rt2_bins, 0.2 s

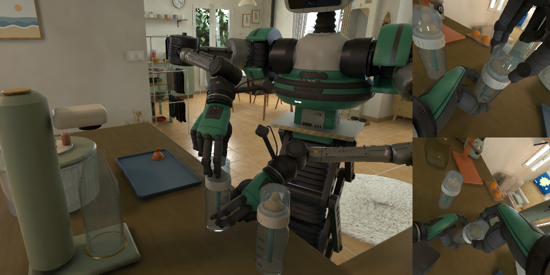R 536 -48 160, 0 0 -100, 96 29 0, 46, tips 15 13 124, 24 74 125, 6 74 125, -10 42 56, -22 42 51. L 531 -42 49, 28 -74 -61, -92 -39 5, 53, tips 15 -13 124, 24 -81 125, 6 -81 125, -10 -43 56, -22 -42 51. Base. Camera 1021 283 429, -76 -57 -32, -60 80 -1

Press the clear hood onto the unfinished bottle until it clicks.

0 127 128 123 128 128 128 173 128 128 128 128 128 128 128 128 128 128 128 128 128 128 128 128 128 128 128 128 128 155 128 128 128 128 128 128 128 128 128 128 128 128 128 128 128 128 128 128
